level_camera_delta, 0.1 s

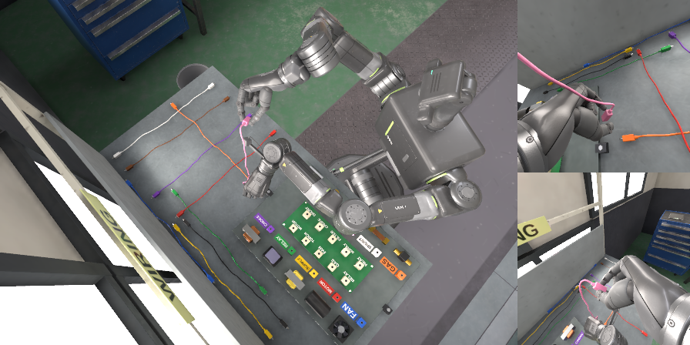R -34 672 379, -29 79 -55, -89 0 46, 1, tips 15 36 124, 16 58 125, 7 45 63, -10 43 56, -22 42 51. L -42 1087 323, -14 99 7, 50 1 86, 16, tips 15 -25 124, 15 -68 125, 6 -44 74, -10 -40 66, -22 -39 60. Base. Camera 1169, -1 94 33, 100 1 0

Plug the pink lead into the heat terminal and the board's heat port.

R501500499500500500499t501514495i503483493r500500500l500500500 L497501501500500500499t500500500i500500500m500500500r500500500l500500499 B500500500
